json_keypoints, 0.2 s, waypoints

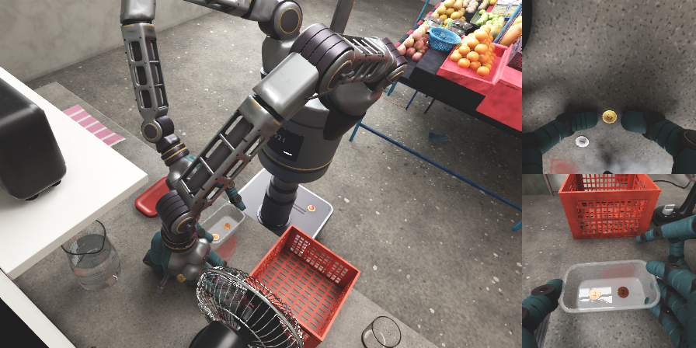R 608 37 58, 7 81 -58, 100 -8 1, 153, tips 0 -94 231, 37 76 235, 0 88 234, -37 81 234. L 807 62 2, 0 0 -100, 34 -94 0, 36, tips 0 34 208, 37 -164 206, 0 -30 210, -37 -164 206. Camera 1099 378 969, -61 -29 -74, -57 81 15
{"right": {"points": [599.9, -60.8, 127.6, 522.0, 43.9, 57.6, 694.8, 29.6, 58.7], "thumb": [0.0, -93.8, 231.5], "index": [36.8, 76.5, 234.6], "middle": [0.0, 87.9, 234.3], "ring": [-36.8, 80.7, 234.4]}, "left": {"points": [806.5, 62.4, 121.7, 816.2, 36.1, 1.7, 797.2, 88.4, 1.6], "thumb": [0.0, 33.6, 207.6], "index": [36.8, -164.1, 206.5], "middle": [0.0, -30.4, 210.0], "ring": [-36.8, -164.1, 206.5]}}

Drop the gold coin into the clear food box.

{"right": {"points": [601.2, -60.5, 127.1, 530.7, 43.4, 57.1, 688.5, 30.4, 58.0], "thumb": [0.0, -87.4, 232.4], "index": [36.9, 77.1, 234.7], "middle": [0.0, 80.1, 234.3], "ring": [-36.9, 77.7, 234.2]}, "left": {"points": [805.5, 61.7, 118.9, 814.3, 39.0, -1.2, 797.7, 85.4, -1.1], "thumb": [0.0, 28.6, 207.6], "index": [36.9, -164.2, 206.1], "middle": [0.0, -26.4, 210.1], "ring": [-36.9, -164.2, 206.1]}}
